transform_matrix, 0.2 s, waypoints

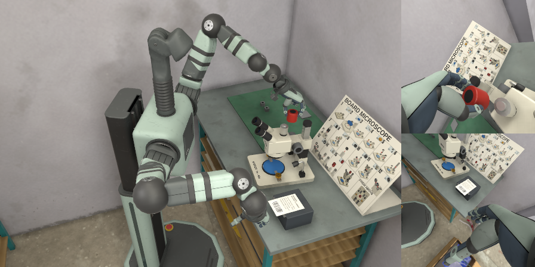R 379 -307 253, -48 5 -88, 71 60 -35, 81, tips 13 -10 103, 18 89 104, 3 90 105, -11 90 102. L 502 217 292, 0 -3 -100, -98 -19 1, 33, tips 13 -15 104, 20 -61 105, 5 -61 105, -9 -36 47. Base. Camera 426 -1034 1209, -18 75 -64, 98 21 -4
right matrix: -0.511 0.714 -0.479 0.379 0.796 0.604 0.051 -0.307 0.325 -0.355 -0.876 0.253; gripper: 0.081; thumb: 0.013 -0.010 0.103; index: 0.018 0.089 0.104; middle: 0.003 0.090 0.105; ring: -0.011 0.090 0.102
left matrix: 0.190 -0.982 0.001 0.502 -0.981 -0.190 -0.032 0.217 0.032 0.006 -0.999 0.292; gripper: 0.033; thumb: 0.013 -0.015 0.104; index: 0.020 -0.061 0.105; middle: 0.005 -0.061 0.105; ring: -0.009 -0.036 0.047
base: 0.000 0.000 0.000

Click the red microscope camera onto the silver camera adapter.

right matrix: -0.511 0.715 -0.478 0.379 0.796 0.603 0.051 -0.307 0.325 -0.354 -0.877 0.253; middle: 0.003 0.089 0.105
left matrix: 0.083 -0.996 0.010 0.477 -0.996 -0.083 0.030 0.186 -0.029 -0.013 -1.000 0.293; gripper: 0.019; thumb: 0.016 -0.045 0.094; index: 0.019 -0.046 0.101; middle: 0.005 -0.046 0.100; ring: -0.009 -0.037 0.047
base: 0.000 -0.001 0.000
